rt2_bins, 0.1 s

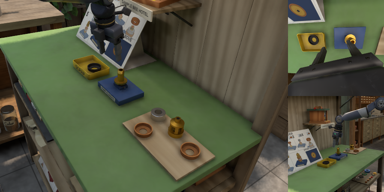R 675 104 994, 19 2 -98, 3 -100 -1, 69. Base. Camera 63 -524 1436, 65 49 -58, 64 -77 7

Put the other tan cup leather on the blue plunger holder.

0 124 109 128 127 129 128 88 128 128 128
